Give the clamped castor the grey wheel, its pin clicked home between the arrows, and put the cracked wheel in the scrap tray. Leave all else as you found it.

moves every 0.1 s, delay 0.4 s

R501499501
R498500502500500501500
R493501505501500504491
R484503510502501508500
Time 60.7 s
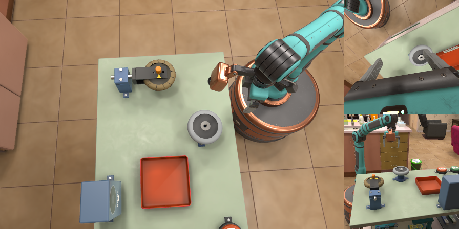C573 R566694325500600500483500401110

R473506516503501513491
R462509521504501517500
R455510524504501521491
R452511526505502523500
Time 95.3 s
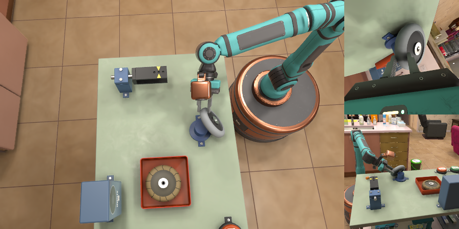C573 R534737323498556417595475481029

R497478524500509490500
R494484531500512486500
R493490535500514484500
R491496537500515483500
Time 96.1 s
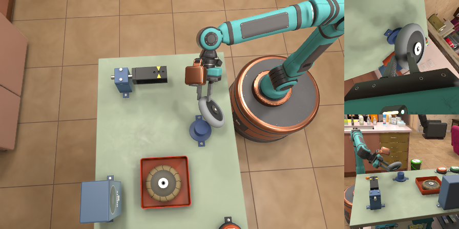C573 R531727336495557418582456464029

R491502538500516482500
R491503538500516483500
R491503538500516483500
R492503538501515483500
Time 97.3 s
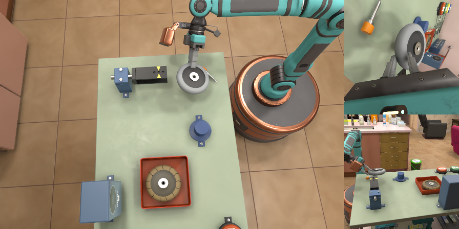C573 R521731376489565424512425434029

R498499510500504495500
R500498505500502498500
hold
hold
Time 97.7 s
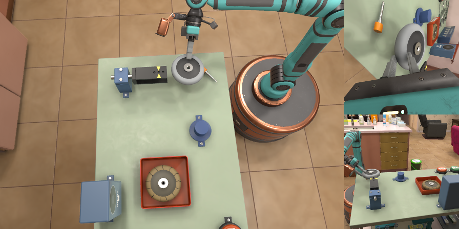C573 R519732383489566426495425434029

hold
R501499500
hold
hold
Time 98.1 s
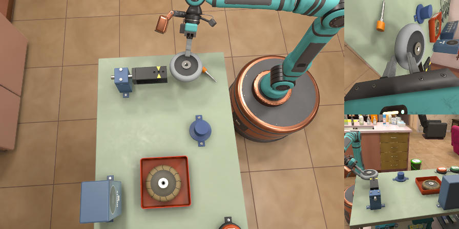C573 R518732385489567427491426433029

hold
hold
R501498499
hold
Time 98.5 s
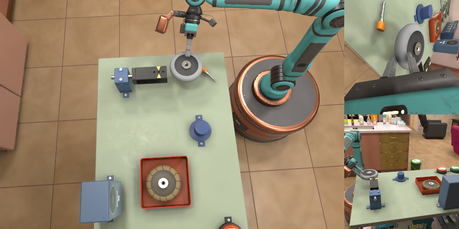C573 R518732385489567427491426433029

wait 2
R498498500499500500500
R494498499
R488499496
R483499494
R479499493
R477498493
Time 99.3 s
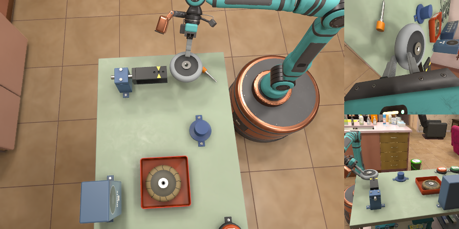C573 R518732385489567427491426434029

R479498494499500500500
R482498494
R485498495
R487498495
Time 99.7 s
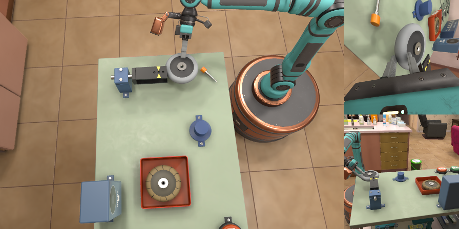C573 R511733383490567427490426434029

R490498496
R493498497
hold
hold
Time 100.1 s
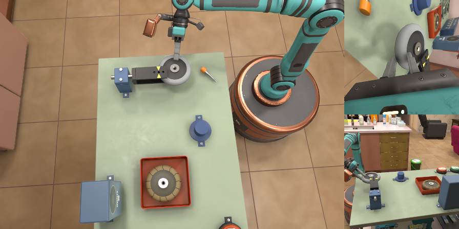C573 R504733381490567426490426434029

hold
hold
R499498500
R497498499
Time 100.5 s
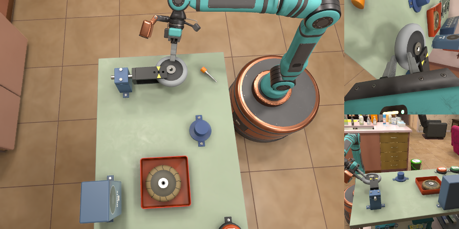C573 R502733380490567426490426434029

R493498498
R490498497
R487498496
R486498495
R486498495
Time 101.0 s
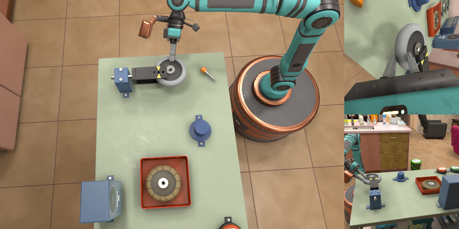C573 R500732379490567426490426434029

R486499495
R486499495
R487498495
R490498496
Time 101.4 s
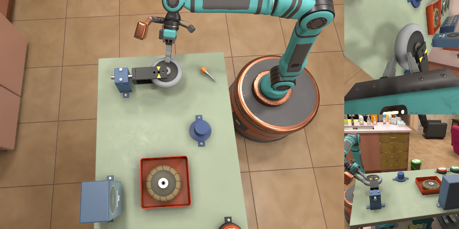C573 R495732378490567426490426434029

R493498498
hold
R499498499500500500511
hold
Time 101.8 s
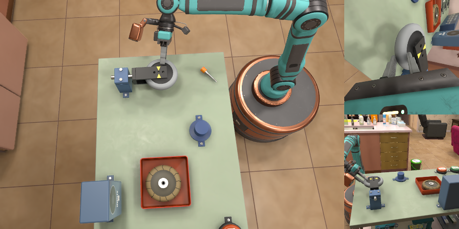C573 R491733376490567426490426434029

hold
hold
hold
hold
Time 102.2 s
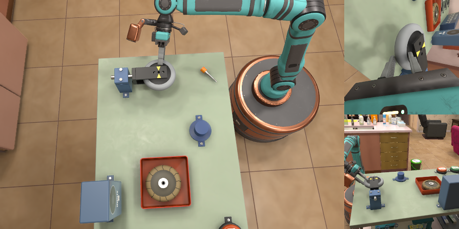C573 R489732376490567426490426434040

R502496504
R502493507
R504487513
R506484516501501499500
R513483514504503497500
R521486509508505493500
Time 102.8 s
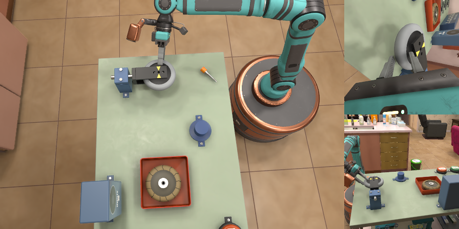C573 R490732377490567426490426434040

R530494502511507490500
R534503498513508488500
R536511496514508487500
R537514495515509486500
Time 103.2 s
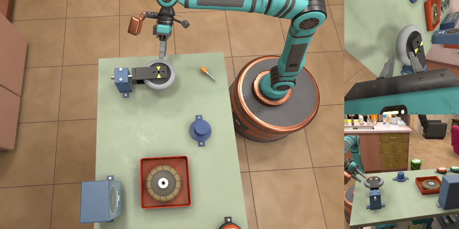C573 R494726381491571431484430430040

R538516496515509486500
R538515496515509486500
R538515496515509486500
R538515495515509486500
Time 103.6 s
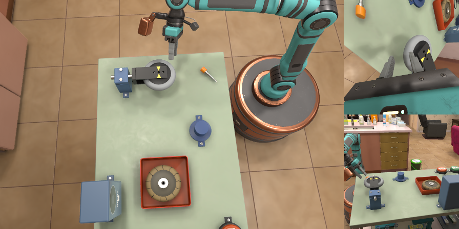C573 R505730380495582442468444423040

R538515496515509486500
R538514496515508486500
R536513497514508487500
R533512496513507488500
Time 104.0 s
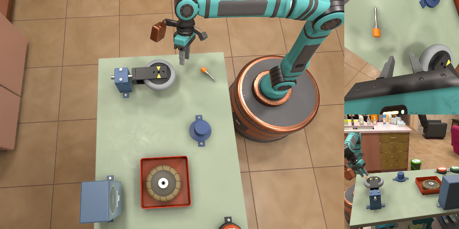C573 R518736379504591458451465420040

R528509497511506490500
R522507498508504492500
R516505499506503494500
R511503499504502496500
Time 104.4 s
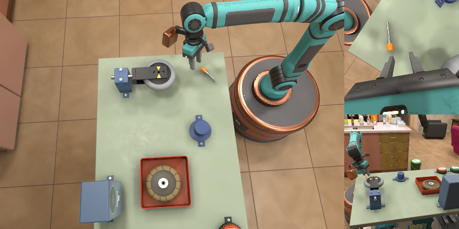C573 R531741377517595474439490422040

hold
hold
hold
hold
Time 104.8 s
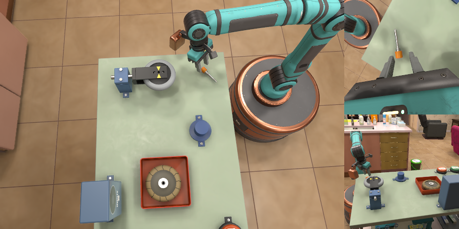C573 R536743376522595480435499424040

hold
hold
R501498501
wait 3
R504507503500503500500
R506516505500505500500
R506523505
R504524503499503500500
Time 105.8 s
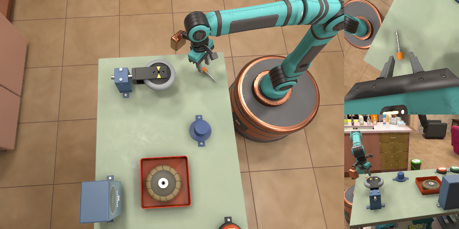C573 R537743376523595481435500424040

R502520501
R502514501
R502509500
hold
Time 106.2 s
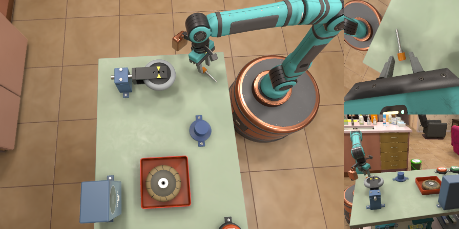C573 R538749378522595480432500427040

R501502500
hold
R501500501500500500460
hold
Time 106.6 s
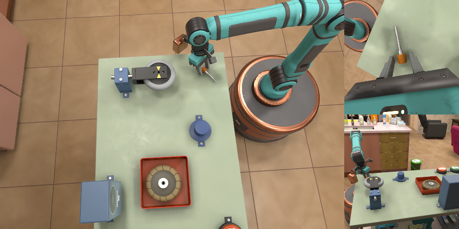C573 R538754378522595479431500427040

hold
hold
hold
hold
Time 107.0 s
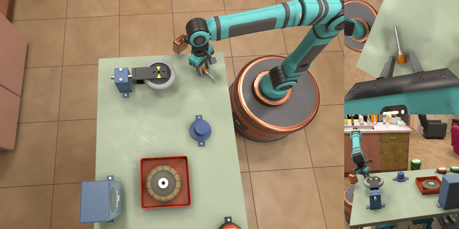C573 R538755378522595479431500427025

R501496500
R500490500501500501500
R497478499502499503500
R492468498504498507500
R485460497506496511500
R479455495508495515500
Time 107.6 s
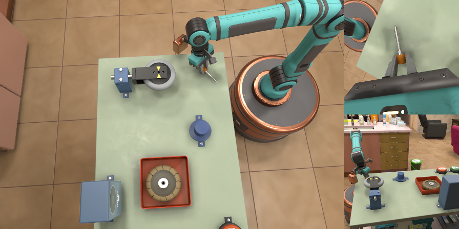C573 R538754378522595479431500427022

R475454494510494518500
R473456494511494519500
R473459494511494520500
R473463494510494520500
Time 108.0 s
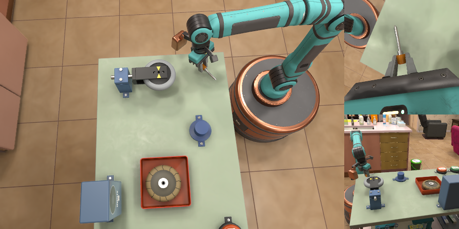C573 R535743377514598485434498425022

R473467493510494520500
R473470494510494520500
R473473494511494520500
R473474494511494520500
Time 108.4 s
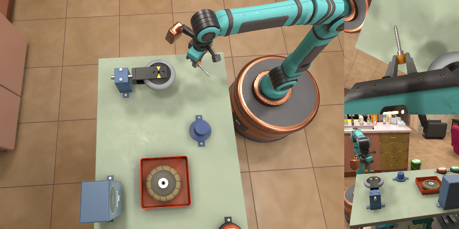C573 R525729375492600498440494420022

R473474493511494520500
R473474493510494520500
R473475493510494519500
R473476493511494520500
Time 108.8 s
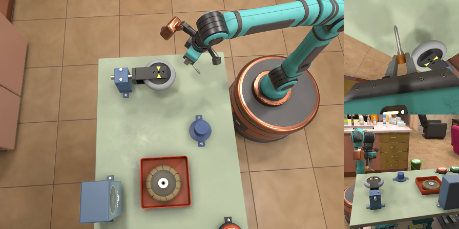C573 R514718372466593510449491414022

R474479493511494520500
R474482493511494520500
R475486493510494520500
R475489492510494519500
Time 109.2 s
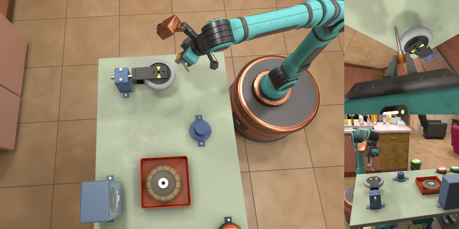C573 R505710369447583517457491410022

R477493492510494518500
R479496493509495517500
R482498495508496515500
R486498496506496512500
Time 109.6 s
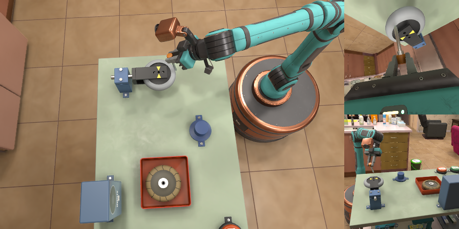C573 R495705366428565522465494406022

R491498497504497508500
R495498498503498505500
hold
R500499500
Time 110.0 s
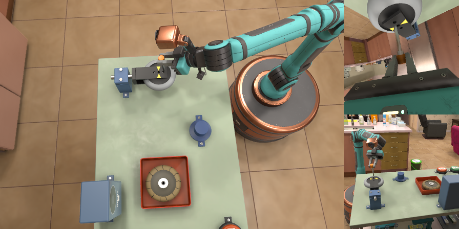C573 R488704364415548524472498404022

R501499501500500501500
hold
hold
hold
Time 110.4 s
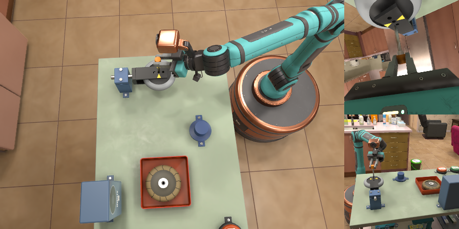C573 R486704363412542524474500403022

R501500501
R501501501501500500500
R501503500
R501505500
R502507501
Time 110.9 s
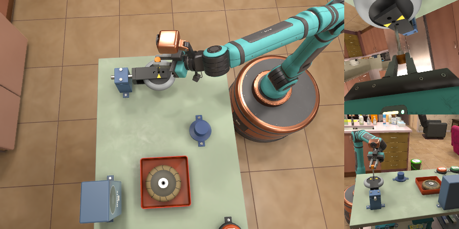C573 R486704363412541524474499403022

R502508501
R502509501
R501508501
R501506501
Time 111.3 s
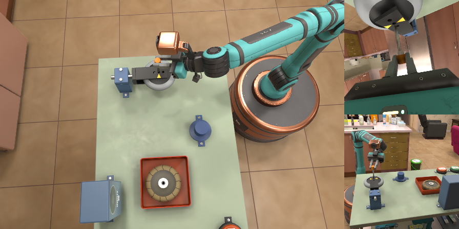C573 R485706363412541524474500403022

R501502501
hold
hold
R502500501
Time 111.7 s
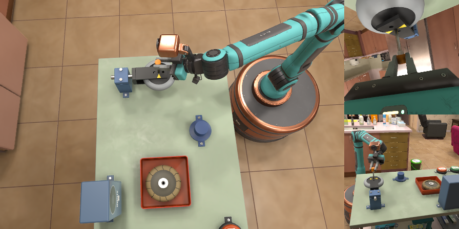C573 R485709363412541524474501403022

R502503501
R501506501
R501509501
R501512500
R501513500
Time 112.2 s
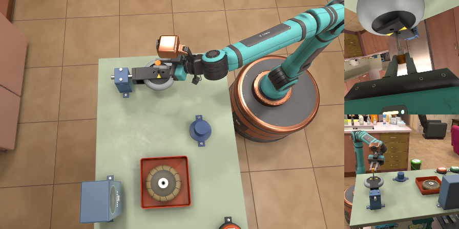C573 R485710363412541524474500403021

R501515500
R501517501
R501518501
R500521501
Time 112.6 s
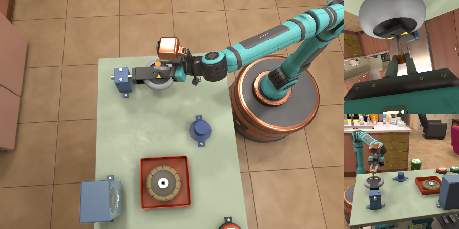C573 R486713363412540524474500403021

R500523501
R500516500
hold
hold
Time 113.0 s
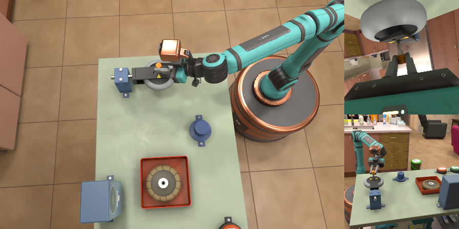C573 R486717363411539524474500403022

hold
hold
R501509501
R501511501
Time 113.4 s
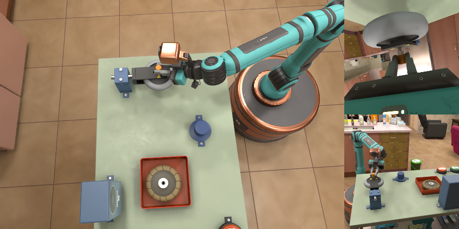C573 R486719363411539524474500403021

R501514501
R501515501
hold
R501509501
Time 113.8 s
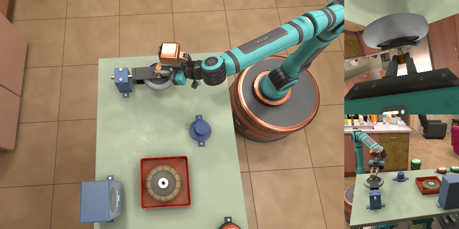C573 R486720363411539524474500403021

R501505501
R501501501
R501498501
R501496501
R501495501
